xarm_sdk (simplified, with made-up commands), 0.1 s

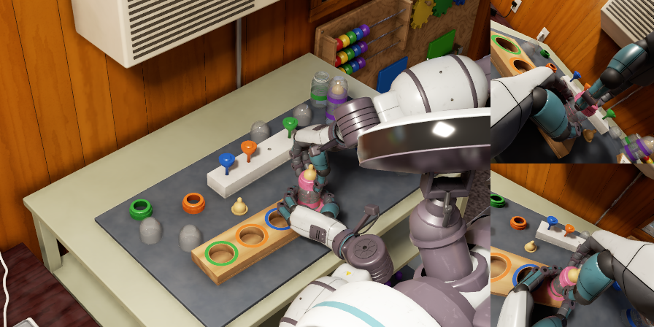R 629 -281 123, 0 2 -100, 97 -24 -1, 42, tips 22 25 153, 31 88 155, 6 88 154. L 623 -277 72, 70 -67 -23, -69 -72 0, 44, tips 21 -25 153, 29 -90 155, 6 -90 154. Base. Camera -217 690 1269, 56 -51 -66, -67 -74 1
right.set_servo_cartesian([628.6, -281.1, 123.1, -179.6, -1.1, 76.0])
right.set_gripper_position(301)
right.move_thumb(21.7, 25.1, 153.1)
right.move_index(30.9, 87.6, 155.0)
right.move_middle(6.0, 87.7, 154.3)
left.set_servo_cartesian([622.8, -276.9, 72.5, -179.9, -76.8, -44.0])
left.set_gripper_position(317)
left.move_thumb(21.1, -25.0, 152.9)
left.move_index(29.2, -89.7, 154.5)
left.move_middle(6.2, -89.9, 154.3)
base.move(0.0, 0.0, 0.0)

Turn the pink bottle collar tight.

right.set_servo_cartesian([630.2, -281.7, 122.0, -180.2, -0.1, 55.5])
right.set_gripper_position(195)
right.move_thumb(25.1, 58.7, 144.0)
right.move_index(29.6, 64.9, 148.8)
right.move_middle(6.5, 77.2, 151.1)
left.set_servo_cartesian([622.4, -276.2, 72.3, -180.5, -76.9, -43.4])
left.set_gripper_position(211)
left.move_thumb(23.7, -56.8, 144.1)
left.move_index(29.4, -67.3, 149.0)
left.move_middle(5.9, -78.4, 151.2)
base.move(0.0, 0.1, 0.0)
